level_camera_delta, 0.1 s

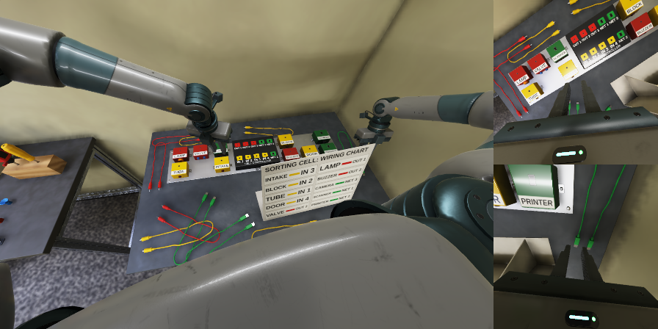R 539 664 424, 2 94 -33, 100 0 7, 28. L -107 517 383, 5 98 19, 97 0 -24, 28. Base. Head -19 58. Camera 1542, 0 85 52, 100 0 0

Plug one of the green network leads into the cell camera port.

R502504500501500500500 L500500500 B500500500
